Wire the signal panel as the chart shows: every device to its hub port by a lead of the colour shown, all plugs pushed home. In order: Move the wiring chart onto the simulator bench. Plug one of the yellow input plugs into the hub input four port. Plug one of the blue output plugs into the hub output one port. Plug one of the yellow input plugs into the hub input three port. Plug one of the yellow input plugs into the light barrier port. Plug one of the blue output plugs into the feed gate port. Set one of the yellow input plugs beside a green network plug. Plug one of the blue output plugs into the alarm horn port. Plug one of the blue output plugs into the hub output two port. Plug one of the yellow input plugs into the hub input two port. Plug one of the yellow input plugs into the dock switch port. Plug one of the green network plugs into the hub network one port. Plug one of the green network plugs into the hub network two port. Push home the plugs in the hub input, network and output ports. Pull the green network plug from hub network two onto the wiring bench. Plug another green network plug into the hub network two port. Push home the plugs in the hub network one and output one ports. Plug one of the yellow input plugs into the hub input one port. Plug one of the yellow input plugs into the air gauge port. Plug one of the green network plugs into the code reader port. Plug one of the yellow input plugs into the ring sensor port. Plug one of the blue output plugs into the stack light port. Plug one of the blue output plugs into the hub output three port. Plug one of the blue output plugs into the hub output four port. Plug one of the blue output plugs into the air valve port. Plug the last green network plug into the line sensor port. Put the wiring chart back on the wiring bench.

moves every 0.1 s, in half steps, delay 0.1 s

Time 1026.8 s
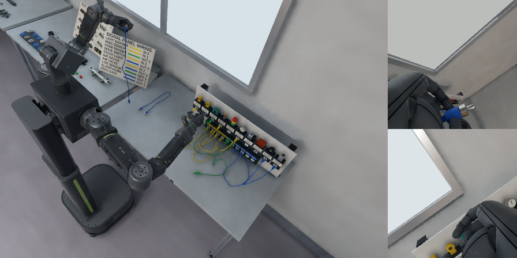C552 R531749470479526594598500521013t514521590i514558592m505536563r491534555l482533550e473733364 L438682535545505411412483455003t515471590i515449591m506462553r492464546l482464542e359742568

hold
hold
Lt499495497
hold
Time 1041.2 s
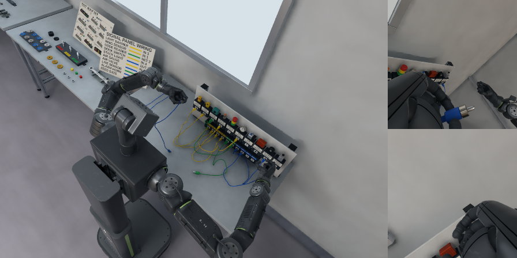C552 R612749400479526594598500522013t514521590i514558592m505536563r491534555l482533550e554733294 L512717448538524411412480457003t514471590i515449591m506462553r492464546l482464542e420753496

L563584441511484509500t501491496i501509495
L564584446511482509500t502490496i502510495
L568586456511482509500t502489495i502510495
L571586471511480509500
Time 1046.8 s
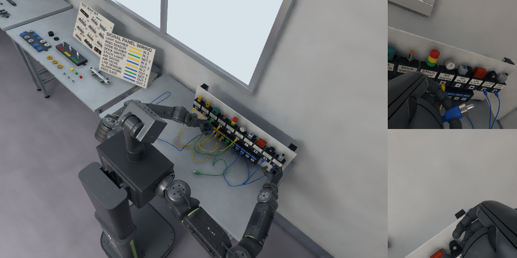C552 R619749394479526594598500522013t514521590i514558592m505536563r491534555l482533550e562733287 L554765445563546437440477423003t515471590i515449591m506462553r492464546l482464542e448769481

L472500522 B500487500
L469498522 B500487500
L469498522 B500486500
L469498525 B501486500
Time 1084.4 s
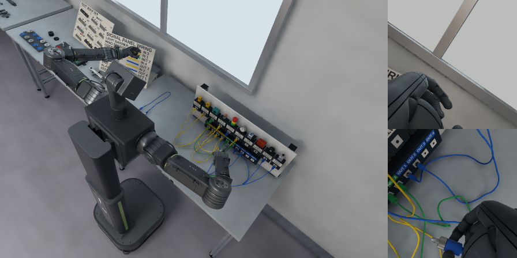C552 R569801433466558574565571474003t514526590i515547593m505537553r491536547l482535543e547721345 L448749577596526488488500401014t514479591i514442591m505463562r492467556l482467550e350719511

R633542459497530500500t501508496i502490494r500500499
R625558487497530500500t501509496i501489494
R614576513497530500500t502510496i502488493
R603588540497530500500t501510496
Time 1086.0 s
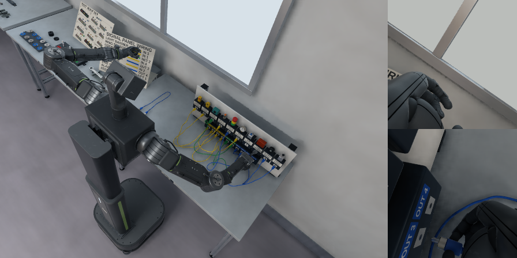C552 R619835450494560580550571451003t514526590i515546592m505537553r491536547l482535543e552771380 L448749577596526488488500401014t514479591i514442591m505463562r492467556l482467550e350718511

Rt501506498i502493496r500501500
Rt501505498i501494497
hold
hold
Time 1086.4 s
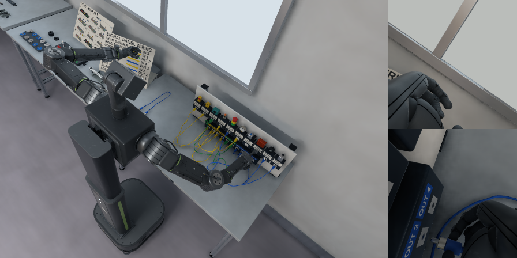C552 R619835450494560580551571451003t515526591i516546593m505537553r492536547l482535543e552771381 L448749577596526488488500401014t514479591i514442591m505463562r492467556l482467550e350718511

Rr500499500
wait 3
R501500504501500499500
R502502509503498497500
R506502513
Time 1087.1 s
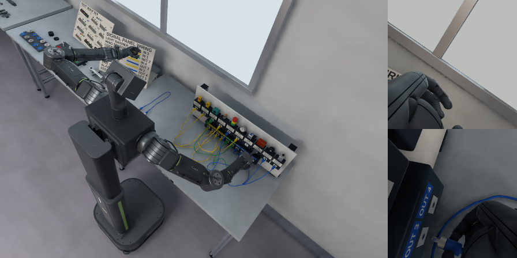C552 R619835450494560580551571451003t515526591i515546593m505537553r492536547l482535543e552771381 L448749577596526488488500401014t514479591i514442591m505463562r492467556l482467550e350718511

R508502512
R508500512
R508498509
hold
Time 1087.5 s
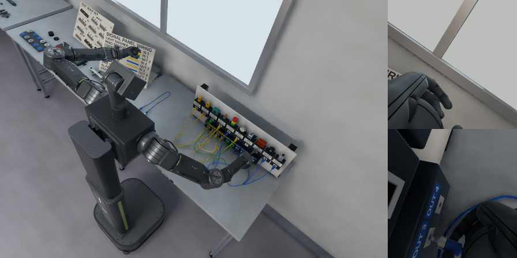C552 R620835453494559580552571452003t515526591i515546593m505537553r492536547l482535543e553772384 L448749577596526488488500401014t514479591i514442591m505463562r492467556l482467550e350718511

hold
hold
Rt500506498i501492496
Rt501507497i502491495r500501500
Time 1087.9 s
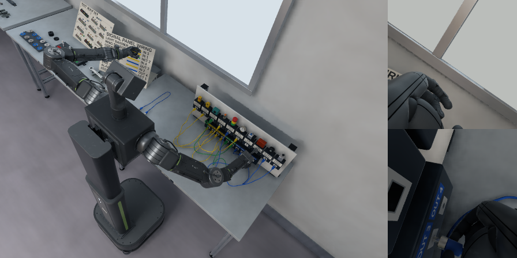C552 R621835453494559580552571452003t515526590i515547593m505537553r492536547l482535543e553772385 L448749577596526488488500401014t514479591i514442591m505463562r492467556l482467550e350718511

Rt501508497i502490494
Rt501509496i502489493
R500496500t501510495i501488492
R501492499
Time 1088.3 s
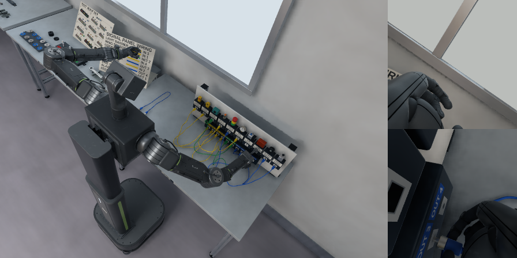C552 R621835453494559580552571452003t515526590i518546593m505537553r492536547l482535543e553772385 L448749577596526488488500401014t514479591i514442591m505463562r492467556l482467550e350718511

R501490499
R503488497t501510496
hold
hold
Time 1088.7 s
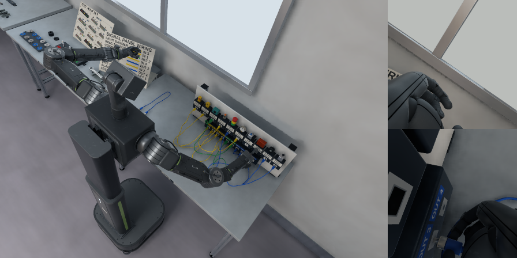C552 R621835453494559580552571452003t515526590i517546592m505537553r492536547l482535543e553772385 L448749577596526488488500401014t514479591i514442591m505463562r492467556l482467550e350718511

hold
hold
hold
hold
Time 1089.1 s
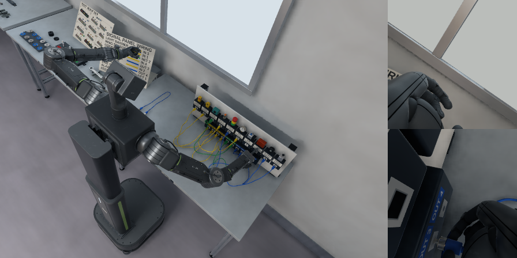C552 R622834453494559580552571452003t514526590i517546592m505537553r492536547l482535543e553772385 L448749577596526488488500401014t514479591i514442591m505463562r492467556l482467550e350718511

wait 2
R499492501497504503500
R497490503494506505500t502515493i502484490
R497490505t502515492i502484489
R500490508t502516492i503483489
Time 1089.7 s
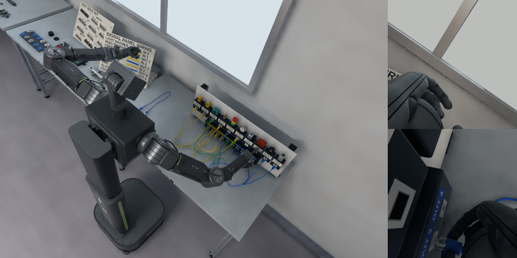C552 R621834453495561579549571449002t514527590i516546593m505537553r492536547l482535543e553771385 L448749577596526488488500401014t514479591i514442591m505463562r492467556l482467550e350718511

R502492509
R504492510
R507494510
R508494512
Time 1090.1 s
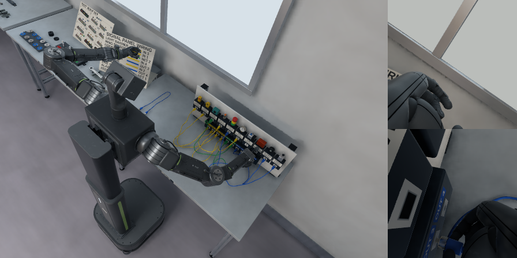C552 R622833453495562579548571448002t514527590i515547593m505537553r492536547l482535543e554771387 L448749576596526488488500401014t514479591i514442591m505463562r492467556l482467550e350718511

R511494515
R509494516
R509494516
hold
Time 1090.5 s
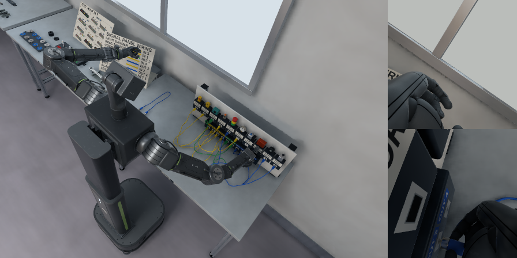C552 R622834454495562579548571448002t512528590i515547593m505537553r492537547l482535543e554771389 L448749576596526488488500401014t514479591i514442591m505463562r492467556l482467550e350719511

hold
hold
hold
hold
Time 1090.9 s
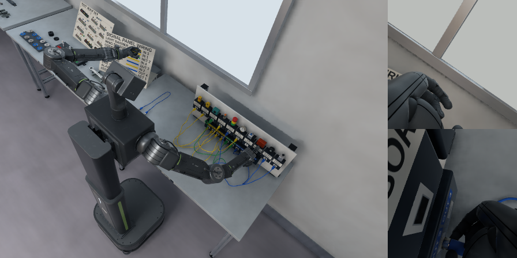C552 R623834455495561579548571448001t512528589i515547593m505537553r492537547l482535543e554771390 L448749576596526488488500401014t514479591i514442591m505463562r492467556l482467550e350719511

R500494506
R500494503500500500500t504510496i503488492m500500502r500499501l500500501
R500496503t503502499i501499496m500499506r500499503l501499505
R499496501t502496501i499507498m500500507r500498504l500499504
R499498499t502495501i499507498m500500505r500498507l501498505
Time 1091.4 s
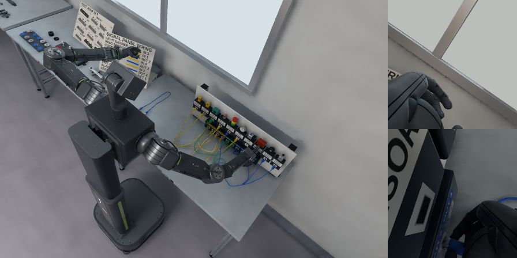C552 R623834455495562579548571448003t513528590i515550593m505537555r492536549l482534546e554771390 L448749576596526488488500401014t514479591i514442591m505463562r492467556l482467550e350718511

Ri499506499m500500504r500498506l500499503
R497504497i500503500m500500504
Ri500501500m500500505l500500501
R497502500i500499500m500500505
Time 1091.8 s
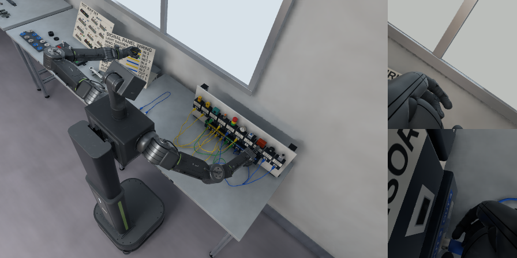C552 R623833455495562579548571448010t514523590i514556591m505537559r492533556l482533549e554771390 L448749577596526488488500401014t514479591i514442591m505463562r492467556l482467550e350718511

R499500499m500501506
R502488487t500501500m500501506
R503474470t500498500i500503500
R489466446m499501504
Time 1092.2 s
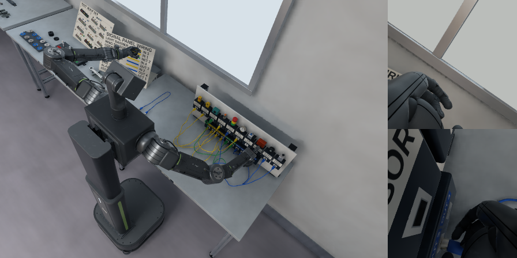C552 R623833454495562579548571448010t514523591i514556591m506537565r492533556l482533550e554771389 L448749577596526488488500401014t514479591i514442591m505463562r492467556l482467550e350718511

R470462425i500502500m499500500
R456466421m500499497e493468388
R456472432m500500497
R466482456m500500498
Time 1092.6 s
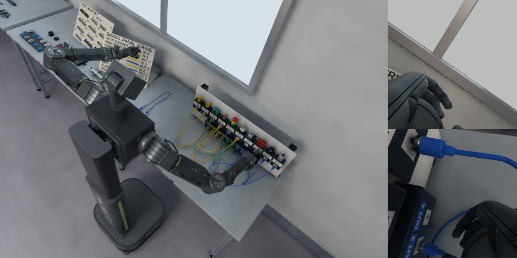C552 R620827444496562579548570448013t514521591i514558591m505537564r492533556l482533550e553768376 L448749577596526488488500401014t514479591i514442591m505463562r492467556l482467550e350718511

Rm500500499
hold
Rm500500499
hold
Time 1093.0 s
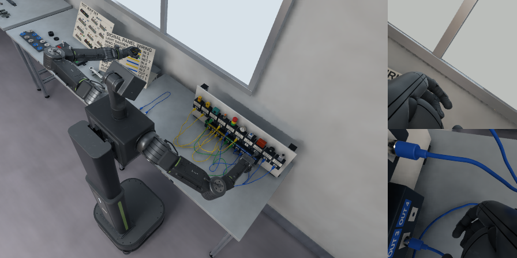C552 R616826440495562579548570448013t514521591i514558591m505537563r492533556l482533550e553764368 L448750577596526488488500401014t514479591i514442591m505463562r492467556l482467550e350719511

hold
hold
hold
R491480487496486496500
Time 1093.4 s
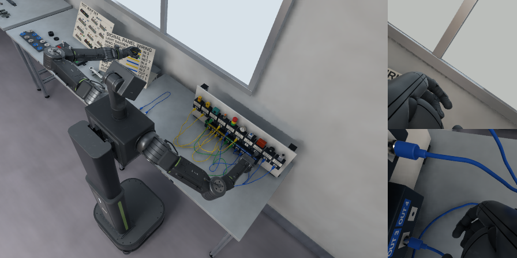C552 R616826440495562579548571448014t514521591i514558591m505537562r492533556l482533550e553764368 L448749577596526488488500401014t514479591i514442591m505463562r492467556l482467550e350718511

R483460478493472490500
R473442467492460485500
R469434466492454485500
R468432464494452484500
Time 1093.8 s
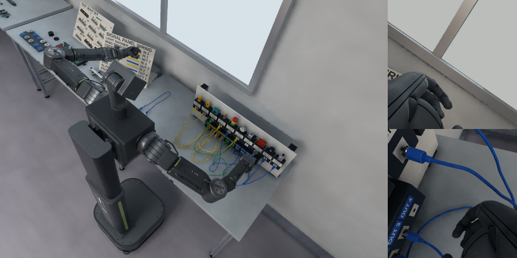C552 R614821437488564576558566453014t514521591i514558591m505537562r492533556l482533550e553761364 L448749577596526488488500401014t514479591i514442591m505463562r492467556l482467550e350718511

R468430464492450483500
R466430466494450481500
R465432467495450483500
R462436472495450483500
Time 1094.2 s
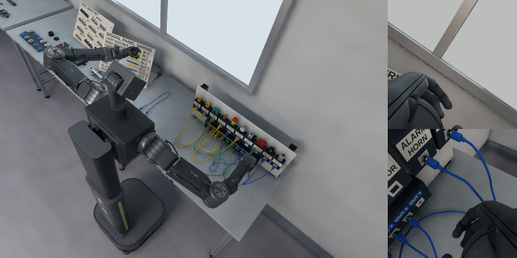C552 R609811432476569568574558467014t514521591i514558591m505537562r492533556l482533550e552751356 L448749577596526488488500401014t514479591i514442591m505463562r492467556l482467550e350718511

R459440478498450483500
R454446488500450482500
R449452497500450482500
R443460508502450482500
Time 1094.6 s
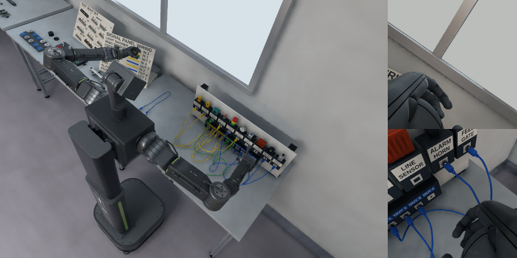C552 R602802429466573560585550487014t514521591i514558591m505537562r492533556l482533550e550740349 L448749577596526488488500401014t514479591i514442591m505463562r492467556l482467550e350719511

R438468518502450482500
R432476526504452483500
R430480533505452482500
R427482536505452482500
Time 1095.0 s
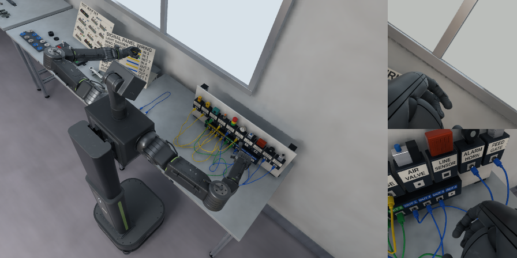C552 R593797431459576551590542510014t514521591i514558591m505537562r492533556l482533550e549733347 L448749577596526488488500401014t514479591i514442591m505463562r492467556l482467550e350719511

R427482538508452482500
R427482538509452484500
R427482538509450484500
R424484538511450485500
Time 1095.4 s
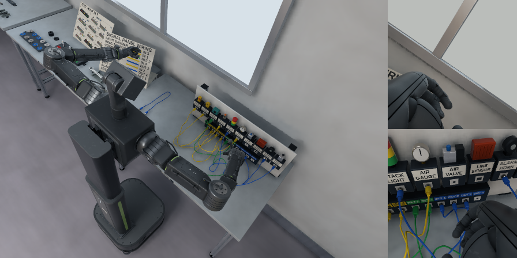C552 R582795437455579542588532534014t514521591i514558591m505537562r492533556l482533550e548730346 L448749577596526488488500401014t514479591i514442591m505463562r492467556l482467550e350719511

R424484538512450484500
R424484538514452485500
R427484538515452487500
R427484538515452487500
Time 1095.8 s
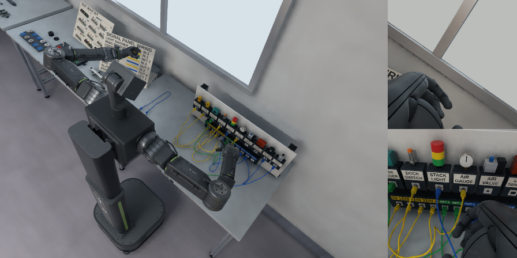C552 R571793443452580535579522557014t514521591i514558591m505537562r492533556l482533550e548731346 L448749577596526488488500401014t514479591i514442591m505463562r492467556l482467550e350719511

R427484538515452489500
R426484540515452489500
R424484538516452491500
R424484538519452491500
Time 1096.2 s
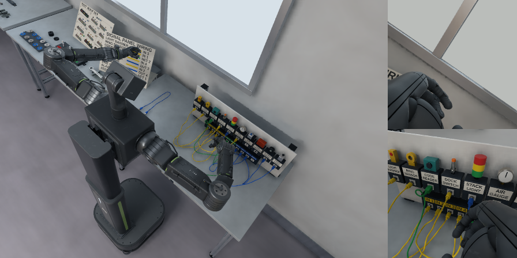C552 R560791449449581528563513577014t514521591i514558591m505537562r492533556l482533550e549734347 L448749577596526488488500401014t514479591i514442591m505463562r492467556l482467550e350719511

R426484537519452491500
R437486532516458494500
R450488526513466496500
R467492517509478498500
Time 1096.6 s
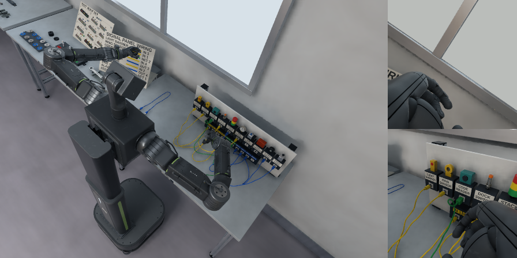C552 R549788454446581523543503590014t514521591i514558591m505537562r492533556l482533550e550741350 L448749577596526488488500401014t514479591i514442591m505463562r492467556l482467550e350719511

hold
R491498502503496500500
hold
hold
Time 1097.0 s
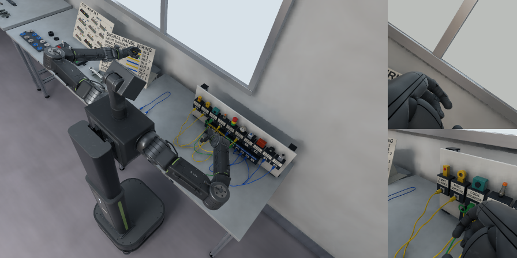C552 R546788456445581521537500593014t514521591i514558591m505537562r492533556l482533550e551745351 L448749577596526488488500401014t514479591i514442591m505463562r492467556l482467550e350719511

hold
B500501503
B500502511
B499505523
B498507535
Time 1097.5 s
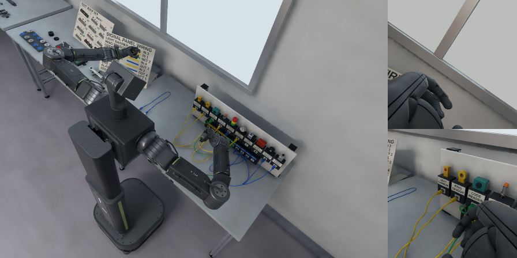C552 R546788458445581521536500593014t514521591i514558591m505537562r492533556l482533550e551745353 L446749577596526489489500401014t514479591i514442591m505463562r492467556l482467550e349719510

B498510547
B498512557
B497514566
B496515573
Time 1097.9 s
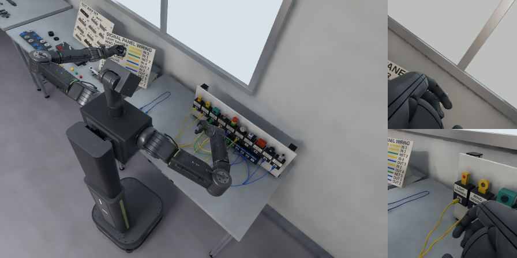C552 R536788473443581514523500597014t514521591i514558591m505537562r492533556l482533550e555745370 L422749579597526501501500400014t514479591i514442591m505463562r492467556l482467550e334718500

R498498497 B496516578
B497517581
B497518582
B496517581
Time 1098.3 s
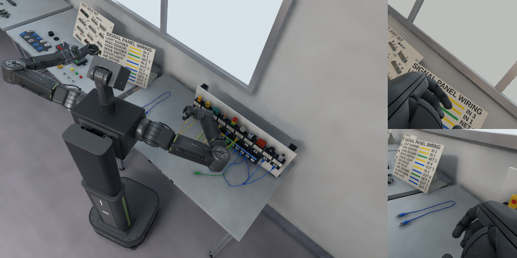C552 R515788496441581501502500600014t514521591i514558591m505537562r492533556l482533550e556745400 L381749575594526522523500403014t514479591i514442591m505463562r492467556l482467550e312718479

B496516577
B496515572
B497514565
B498512556
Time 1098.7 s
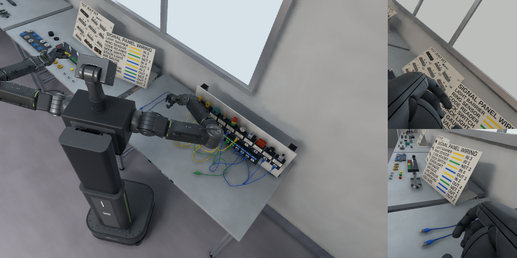C552 R489788515443581488480500598014t514521591i514558591m505537562r492533556l482533550e551744430 L341750561587526543544500410014t514479591i514442591m505463562r492467556l482467550e295718453

B498509545
B499507534
B499505522
hold
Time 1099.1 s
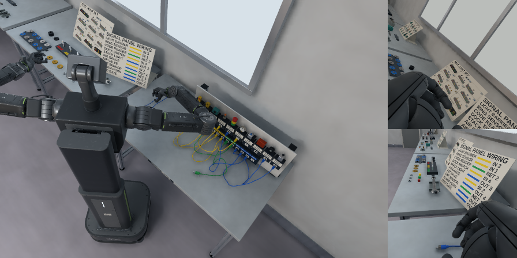C552 R471788523445581480466500594014t514521591i514558591m505537562r492533556l482533550e544745447 L318750549580526554556500417014t514479591i514442591m505463562r492467556l482467550e288719435

hold
hold
hold
hold
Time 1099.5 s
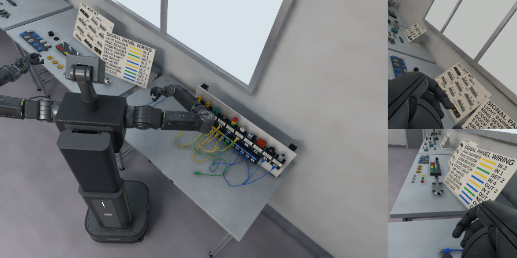C552 R469788524445581479465500594014t514521591i514558591m505537562r492533556l482533550e543745449 L315749547579526555557500418014t514479591i514442591m505463562r492467556l482467550e287719433

hold
R490528522500492500500
R480558546500486500500
R468584568500478500500
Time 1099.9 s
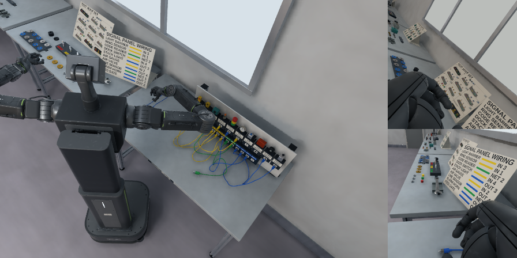C552 R469788524445581479464500593014t514521591i514558591m505537562r492533556l482533550e543746450 L315749547579526555557500418014t514479591i514442591m505463562r492467556l482467550e287718433

R462594578500476500500
R460598582500474500500
R458598580502474498500
R458598580502474498500
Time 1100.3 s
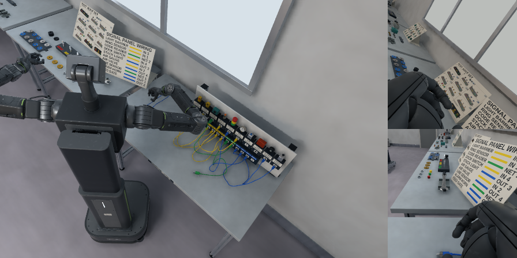C552 R465802535447580472453501589014t514521591i514558591m505537562r492533556l482533550e534765461 L316750548579526555557500418014t514479591i514442591m505463562r492467556l482467550e287719433

R460598580502476498500
R460600580502476498500
R462600580502476498500
R466608568502474498500
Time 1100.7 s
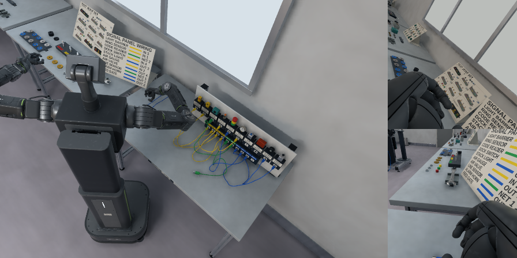C552 R459817547452580465442500581014t514521591i514558591m505537562r492533556l482533550e519776475 L315749547579526555557500418014t514479591i514442591m505463562r492467556l482467550e287718433

R474610552502474498500
R482602530502478498500
R490586514502482498500
R496556504
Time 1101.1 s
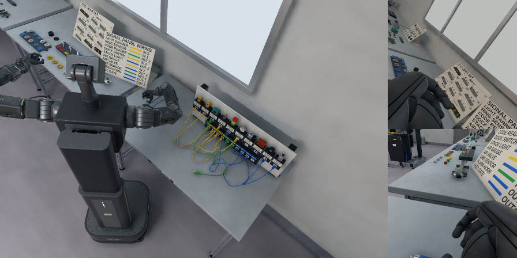C552 R454833557457580459432500573014t514521591i514558591m505537562r492533556l482533550e501780488 L315750548579526555557500418014t514479591i514442591m505463562r492467556l482467550e287718433

hold
R500512498
hold
hold
